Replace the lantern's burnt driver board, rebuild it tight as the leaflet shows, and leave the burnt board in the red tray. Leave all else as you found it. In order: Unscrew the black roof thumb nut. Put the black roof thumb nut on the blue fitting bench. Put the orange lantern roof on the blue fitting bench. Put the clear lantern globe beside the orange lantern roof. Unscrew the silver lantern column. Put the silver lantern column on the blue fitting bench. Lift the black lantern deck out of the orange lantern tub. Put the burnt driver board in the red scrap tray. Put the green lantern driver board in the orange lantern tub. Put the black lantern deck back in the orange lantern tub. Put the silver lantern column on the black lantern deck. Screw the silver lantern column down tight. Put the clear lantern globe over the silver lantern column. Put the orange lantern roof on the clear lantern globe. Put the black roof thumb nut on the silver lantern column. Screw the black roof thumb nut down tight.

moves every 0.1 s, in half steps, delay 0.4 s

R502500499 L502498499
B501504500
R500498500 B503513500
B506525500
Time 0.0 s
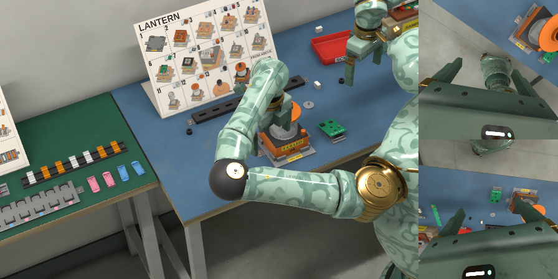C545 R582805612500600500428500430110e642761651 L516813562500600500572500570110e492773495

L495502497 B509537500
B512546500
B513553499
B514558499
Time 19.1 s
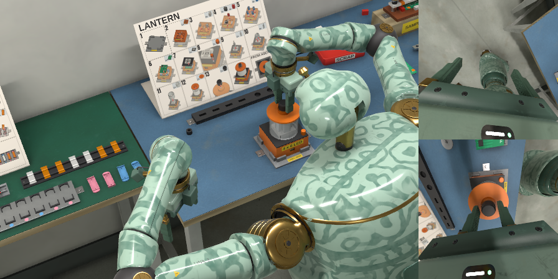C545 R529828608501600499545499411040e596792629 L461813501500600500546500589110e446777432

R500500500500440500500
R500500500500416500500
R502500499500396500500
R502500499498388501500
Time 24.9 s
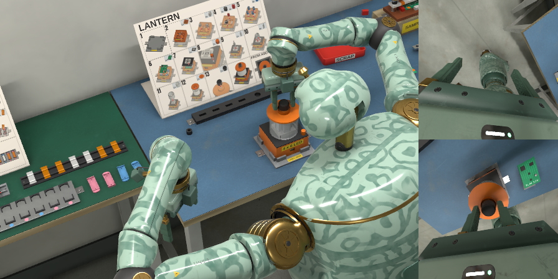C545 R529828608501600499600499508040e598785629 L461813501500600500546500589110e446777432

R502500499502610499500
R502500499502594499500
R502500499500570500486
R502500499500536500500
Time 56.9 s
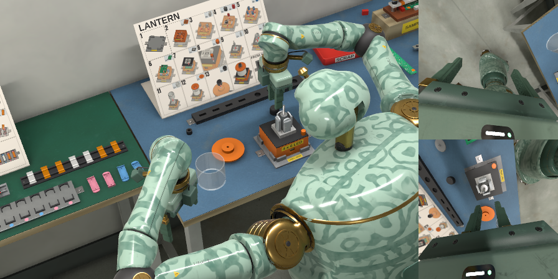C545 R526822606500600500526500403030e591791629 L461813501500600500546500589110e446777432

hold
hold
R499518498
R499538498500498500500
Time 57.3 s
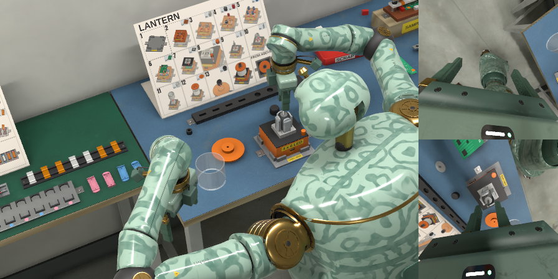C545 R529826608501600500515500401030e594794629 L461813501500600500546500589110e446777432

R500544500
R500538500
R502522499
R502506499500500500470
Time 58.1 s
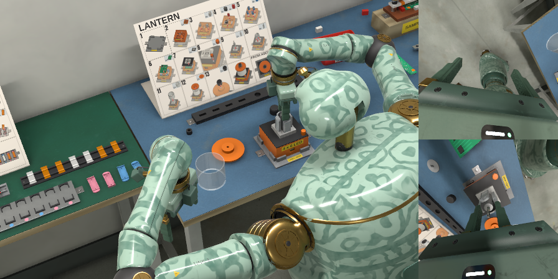C545 R529836608500600499516499401030e596800629 L461813501500600500546500589110e446777432

R500498500500470500500
R500498500500442500500
R502498499500414500500
R502500499500396500500
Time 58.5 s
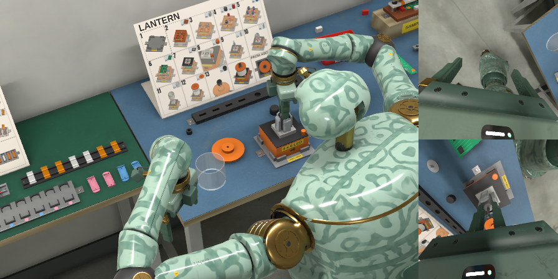C545 R529836608501600499516499401018e596800629 L461813501500600500546500589110e446777432

R502500499500388500500
R502500499500388500500
R502500499500388500500
R502500499501386502500
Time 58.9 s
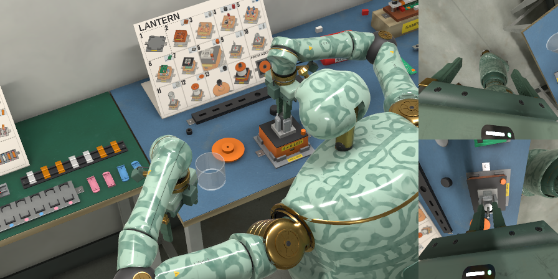C545 R529836608500600499563499422018e596798629 L461813501500600500546500589110e446777432

R502500499501386502500
R502500499500384500500
R502500499500386500500
R502500499500388500500
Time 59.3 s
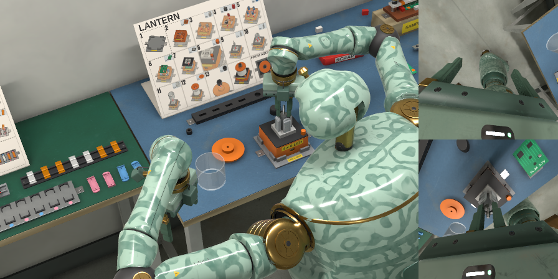C545 R529836608500600499600500508018e598791629 L461813501500600500546500589110e446777432

R502500499500386500500
R502500499500386500500
R502500499500386500500
R502500499500388500500
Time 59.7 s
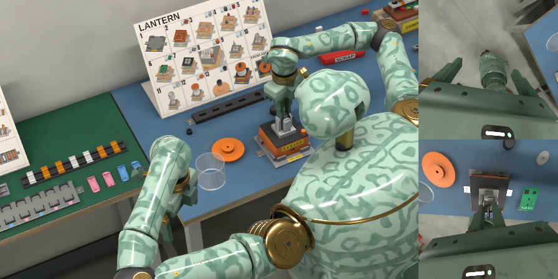C545 R529836608500600500566500575018e598788629 L461813501500600500546500589110e446777432

R502500499500388500500
R502500499500388500500
R502500499500386500500
R502500499500386500500
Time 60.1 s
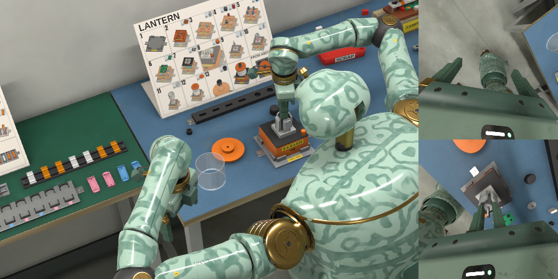C545 R529836608500600500485500599018e599784629 L461813501500600500546500589110e446777432

R502500499500386500500
R502500499500386500500
R502500499500386500500
R502500499500390500500
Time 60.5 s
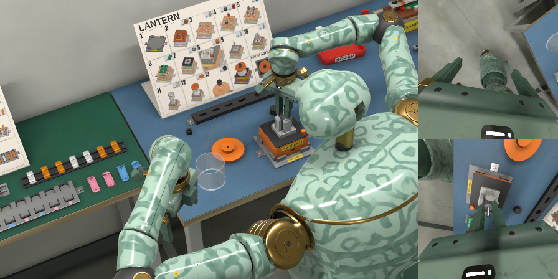C545 R529836608500600500410500543018e599779628 L461813501500600500546500589110e446777432

R500500497500406500500
R500502497500428500500
R500502497500458500500
hold
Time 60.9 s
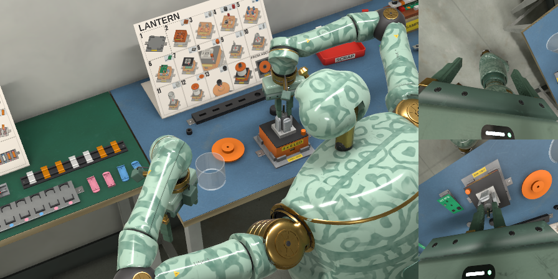C545 R529836608501600500405500469018e599777627 L461813501500600500546500589110e446777432

hold
hold
R500498500500500500500
hold
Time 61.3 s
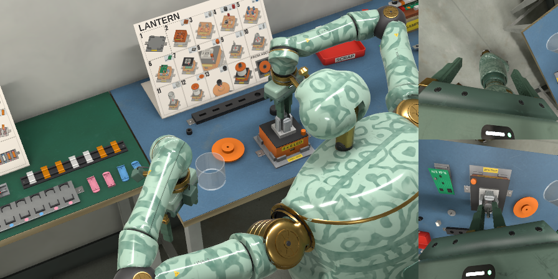C545 R529836608501600500428501431018e599775627 L461813501500600500546500589110e446777432

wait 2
R502500499500506500512
R500500497500514500500
R500500497500536500500
R500500500500560500500
R501498502500586500500
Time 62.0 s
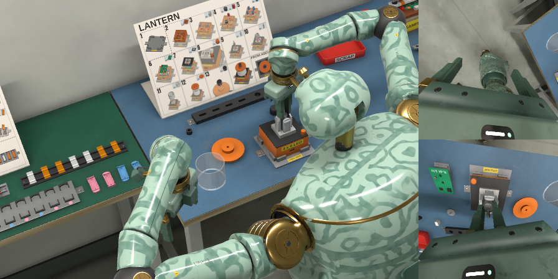C545 R529836608501600500428500430018e599775627 L461813501500600500546500589110e446777432

R500498500500604500500
R502498499500614500500
R502498499500614500500
R502498499501616502500
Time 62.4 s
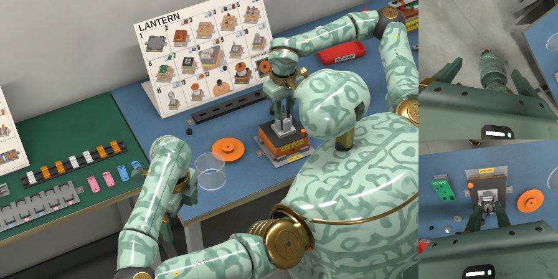C545 R529836608501600500409501459030e599777627 L461813501500600500546500589110e446777432

R500498500501614502500
R500498500500614500500
R500498500500614500500
R502498499500612500500
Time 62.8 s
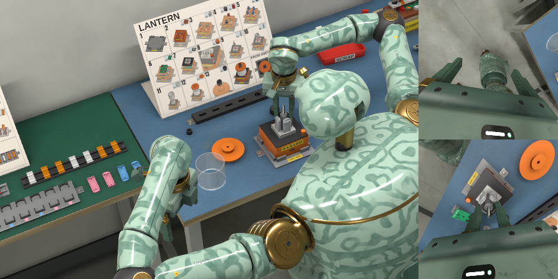C545 R529836608501600499405501532030e599779628 L461813501500600500546500589110e446777432

R502498499500614500500
R500498500500612500500
R500498500500614500500
R502498499500614500500
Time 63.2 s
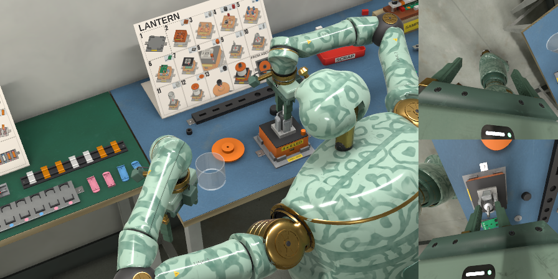C545 R529835608500600500464500593030e599783628 L461813501500600500546500589110e446777432

R502498499500612500500
R500498500500614500500
R500498500502614499500
R502498499502614499500
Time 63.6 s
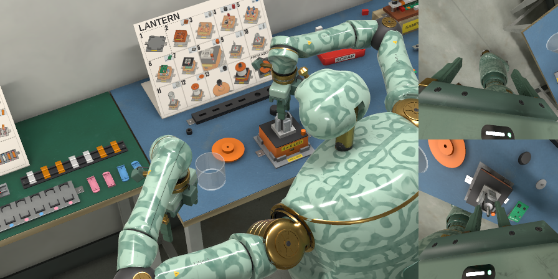C545 R529835608500600499549500587030e599786629 L461813501500600500546500589110e446777432

R502498499500614500500
R502498499500614500500
R500498500500614500485
R500498500500614500500
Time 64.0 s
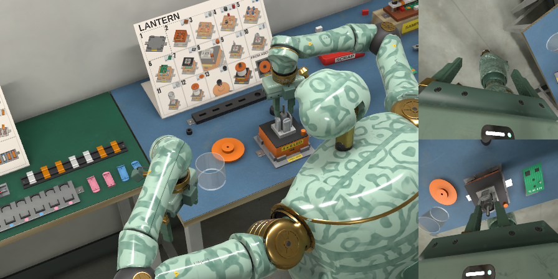C545 R529835608500600500598500519030e598790629 L461813501500600500546500589110e446777432

R502498499500608500500
R502498499500592500500
R502498499500572500485
R500500500500538500500
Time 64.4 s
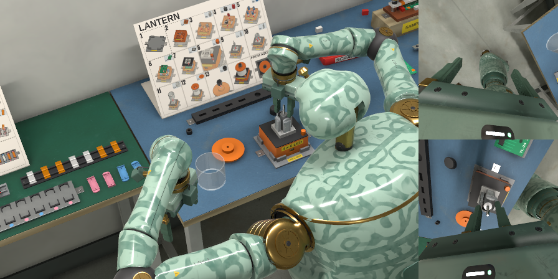C545 R529834608500600500570500429015e596796629 L461813501500600500546500589110e446777432

R500500500500500500500
R500500500500466500500
R502500499500440500500
R502500499500414500500
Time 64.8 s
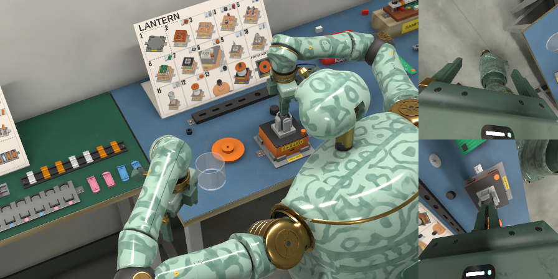C545 R529834608500600500515500401005e595800629 L461813501500600500546500589110e446777432

R502500499500394500500
R502500499500388500500
R502500499502386499500
R502500499502384499500
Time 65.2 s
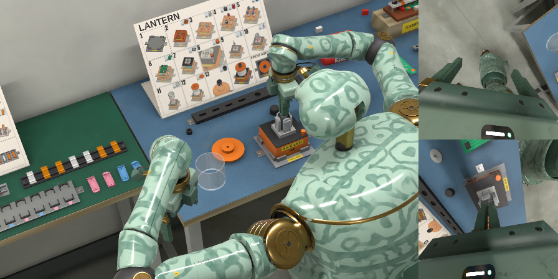C545 R529834608500600500545500411005e596797629 L461813501500600500546500589110e446777432

R502500499500386500500
R502500499500386500500
R502500499500386500500
R502500499500388500500
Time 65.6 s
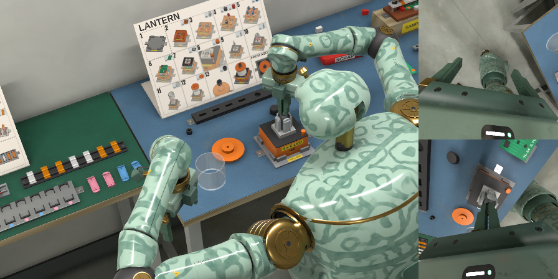C545 R529834608500600500594500465005e597793629 L461813501500600500546500589110e446777432

R502500499500386500500
R502500499500384500500
R502500499500386500500
R502500499500386500500
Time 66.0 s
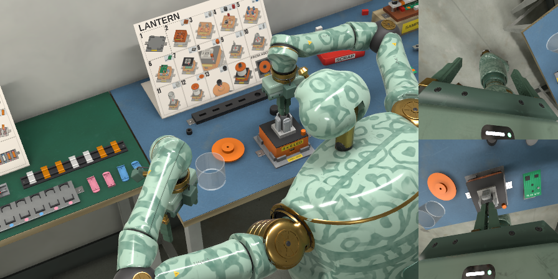C545 R529834608500600499581500558005e598787629 L461813501500600500546500589110e446777432

R502500499500386500500
R502500499500388500500
R502502499500386500500
R502502499498386501500
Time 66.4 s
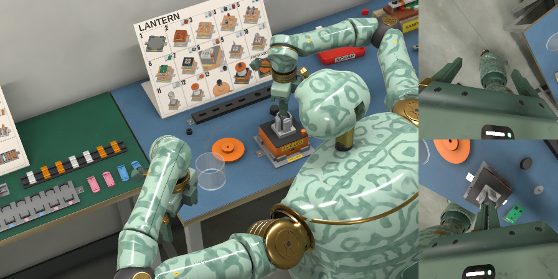C545 R529834608501600500507500600005e599783628 L461813501500600500546500589110e446777432

R502502499498386501500
R502502499500384500500
R502502499500386500500
R502502499500386500500
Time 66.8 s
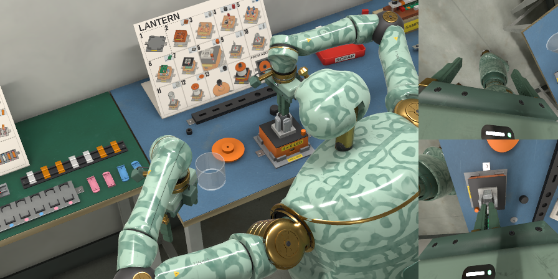C545 R529834608501600500436500577005e599780628 L461813501500600500546500589110e446777432

R502502499500388500500
R502502499500406500500
R502502499500428500500
R502502499500460500500
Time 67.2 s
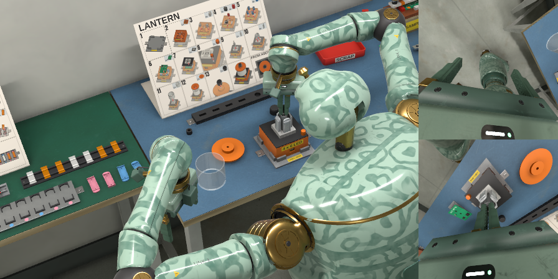C545 R529834608500600500400500501005e599777627 L461813501500600500546500589110e446777432

R502502499500486500500
hold
hold
R500500500500500500500
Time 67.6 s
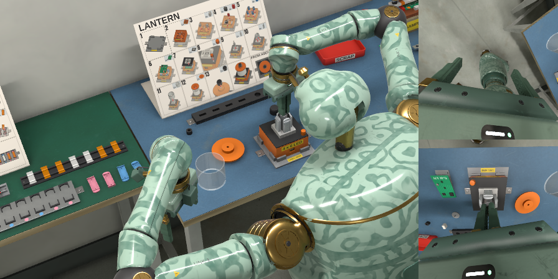C545 R529834608500600500424500435005e599775627 L461813501500600500546500589110e446777432

hold
hold
hold
R500500500500500500500
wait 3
R502500499500506500510
R502502499500514500500
R502502499500536500500
R500500500500562500500
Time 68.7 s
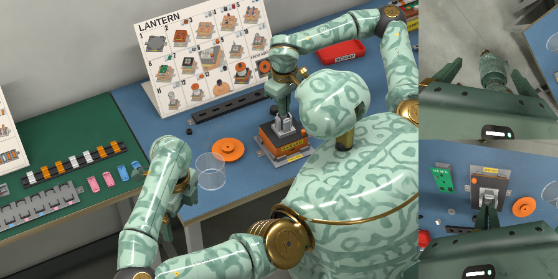C545 R529834608500600500429500430004e599775627 L461813501500600500546500589110e446777432

R500498500500586500500
R502498499500604500500
R502498499500612500500
R502500499500614500500
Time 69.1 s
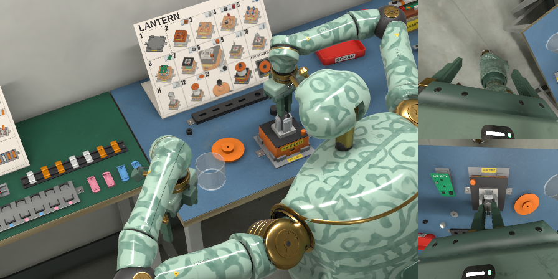C545 R529834608500600500416500446014e599776627 L461813501500600500546500589110e446777432

R500500500500614500500
R500500500500612500500
R500498500501614502500
R502498499500614500500
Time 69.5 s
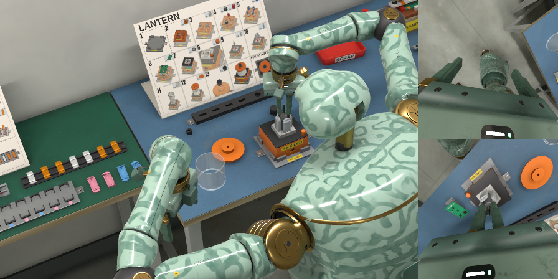C545 R529834608501600500401501511015e599778627 L461813501500600500546500589110e446777432

R502500499500614500500
R500500500500614500500
R500498500500614500500
R502498499500614500500
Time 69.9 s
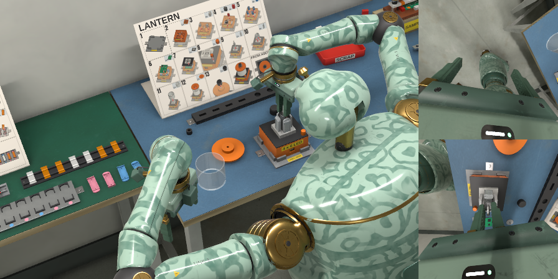C545 R529834608500600500445500583015e599781628 L461813501500600500546500589110e446777432

R502500499500614500500
R500500500500614500500
R500500500502614499500
R502500499502614499500
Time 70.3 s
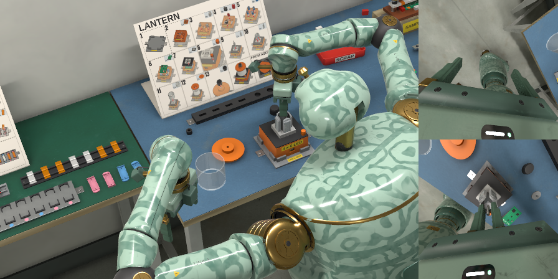C545 R529834608500600499528501596015e599785629 L461813501500600500546500589110e446777432

R502498499500614500500
R500498500500612500500
R500500500500612500500
R502500499500614500500
